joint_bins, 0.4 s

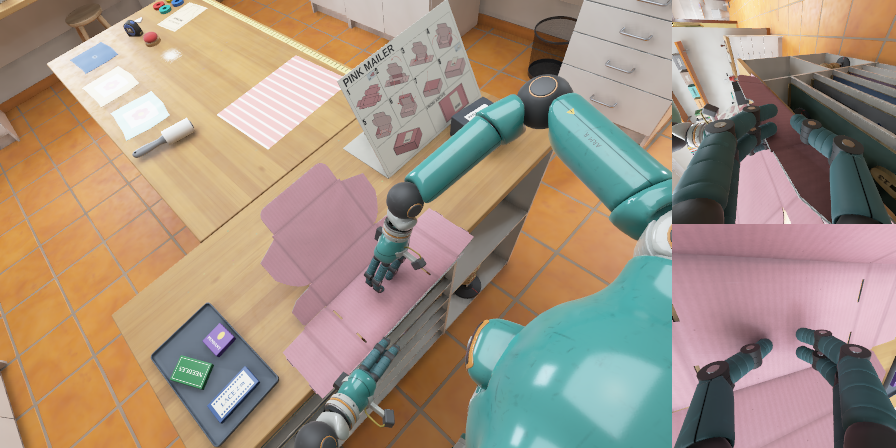R joints 101 51 -91 107 96 -50 -19, 437 -11 867, -1 37 -93, -5 93 37, 25, tips 0 -21 145, 12 21 146, -12 21 146. L joints 11 65 -19 136 95 -38 -54, 313 107 886, 20 -87 -44, 4 46 -89, 14, tips 0 16 146, 12 -15 147, -12 -15 147. Torso joints 452. Base. Camera 126 224 1697, 51 -26 -82, -66 -73 -18

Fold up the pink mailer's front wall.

128 128 128 128 128 128 128 78 128 127 127 128 128 128 128 128 128 194 137 104 129 97 78 207 33 128 128 128 128 128 128 128 128 128 128 128 128 128
